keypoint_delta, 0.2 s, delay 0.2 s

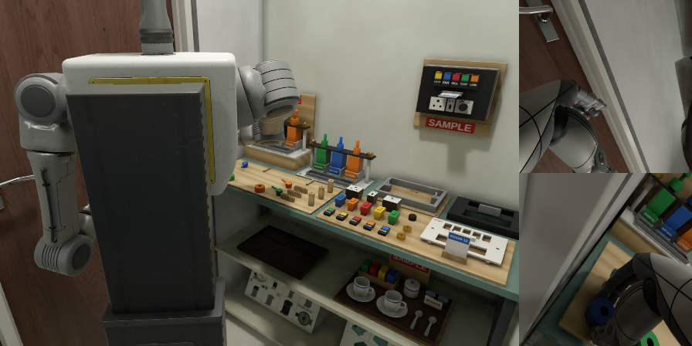R -193 582 1414, 0 100 1, 63 -1 78, 37, tips 14 23 134, 26 75 136, 7 77 136, -11 43 71. L -531 171 876, -32 -90 -30, 93 -35 6, 104, tips 9 10 133, 25 -112 135, 6 -113 135, -11 -113 131. Base. Camera 612, 0 39 92, 100 0 0

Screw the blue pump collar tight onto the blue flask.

R525463499512500514489500486t501512498i499496498m500493498r500500497 L499500500501500500501500500 B500500500
